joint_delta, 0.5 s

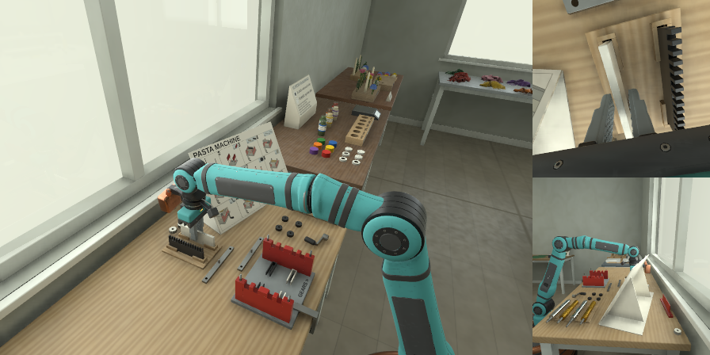R joints 2 19 81 0 79 -1, 849 -27 45, 0 -1 -100, 1 100 -1, 20. Base. Camera 358 576 740, 34 -78 -53, -90 -43 6

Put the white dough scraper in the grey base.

R500500499500501500482
